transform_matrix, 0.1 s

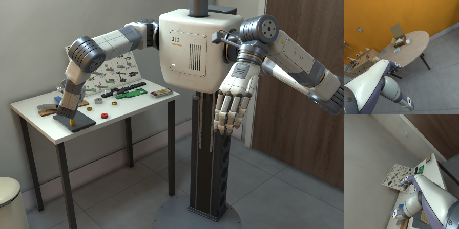R 223 -562 220, -28 -96 -1, -96 28 0, 72, tips 15 3 124, 24 90 126, 6 90 125, -10 40 66, -22 39 60. L 520 350 432, 0 0 -100, -100 0 0, 96, tips 15 12 123, 21 -106 124, 4 -106 125, -13 -107 122, -28 -104 102. Base. Camera 1270 661 841, -76 -48 -45, -54 84 0
right matrix: -0.002 -0.961 -0.277 0.223 -0.005 0.277 -0.961 -0.562 1.000 0.000 -0.006 0.220; gripper: 0.072; thumb: 0.015 0.003 0.124; index: 0.024 0.090 0.126; middle: 0.006 0.090 0.125; ring: -0.010 0.040 0.066; little: -0.022 0.039 0.060
left matrix: 0.001 -1.000 -0.001 0.520 -1.000 -0.001 -0.004 0.350 0.004 0.001 -1.000 0.432; gripper: 0.096; thumb: 0.015 0.012 0.123; index: 0.021 -0.106 0.124; middle: 0.004 -0.106 0.125; ring: -0.013 -0.107 0.122; little: -0.028 -0.104 0.102
base: 0.000 0.000 0.000

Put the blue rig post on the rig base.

right matrix: -0.002 -0.961 -0.278 0.223 -0.007 0.278 -0.961 -0.565 1.000 0.000 -0.007 0.219; thumb: 0.015 0.004 0.124; index: 0.024 0.091 0.126; middle: 0.006 0.091 0.125; ring: -0.010 0.040 0.065; little: -0.021 0.039 0.060
left matrix: 0.001 -1.000 0.000 0.520 -1.000 -0.001 0.000 0.347 0.000 0.000 -1.000 0.433
base: -0.005 -0.019 0.000
